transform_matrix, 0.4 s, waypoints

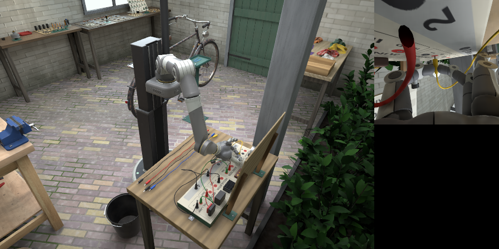R 668 -134 63, 48 70 -52, -76 63 15, 4, tips 0 -16 158, 30 102 174, 0 11 161, -30 95 176. Base. Camera 973 -1177 1039, -43 68 -59, 84 54 1
matrix: -0.435 -0.759 0.484 0.668 -0.323 0.634 0.703 -0.134 -0.840 0.150 -0.521 0.063; gripper: 0.004; thumb: 0.000 -0.016 0.158; index: 0.030 0.102 0.174; middle: 0.000 0.011 0.161; ring: -0.030 0.095 0.176
base: 0.000 0.000 0.000

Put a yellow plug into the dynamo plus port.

matrix: -0.437 -0.759 0.482 0.668 -0.324 0.633 0.704 -0.133 -0.839 0.152 -0.522 0.058; gripper: 0.000; thumb: 0.000 -0.001 0.149; index: 0.030 0.108 0.170; middle: 0.000 -0.013 0.144
